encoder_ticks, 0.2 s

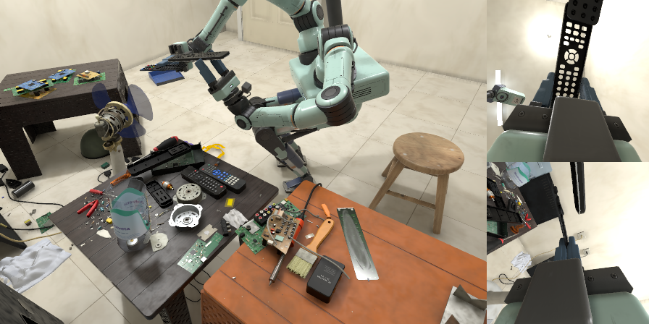R joints -52 56 -50 93 -36 -71 -47, 521 153 690, 57 82 2, 12 -11 99, 5. L joints 77 75 74 116 80 76 -6, 372 263 742, 51 -25 82, 56 83 -10, 51. Torso joints 8. Camera 333 1212 1091, -5 -78 -63, -99 10 -5
1455,2681,1476,3109,1638,1241,1515,5,2928,2906,2885,3370,2957,2911,1981,51,8

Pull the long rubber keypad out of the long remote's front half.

1500,2701,1479,3056,1622,1237,1541,5,2982,2858,2902,3347,2897,2942,2018,45,8
